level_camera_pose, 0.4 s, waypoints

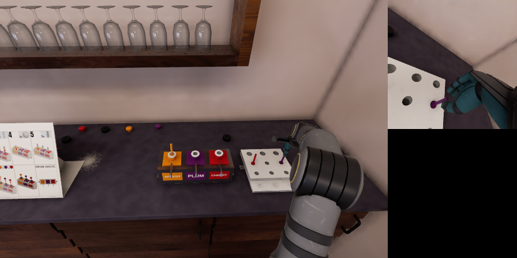R 397 561 541, 0 100 0, 46 0 89, 20, tips 13 23 104, 18 56 106, 3 56 105. Base. Camera 662, 0 63 78, 100 0 0
R599640385500600500546500589020t500500500i500500500m500500500 B500500500

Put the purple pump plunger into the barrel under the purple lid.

R599652385500600500547500589020
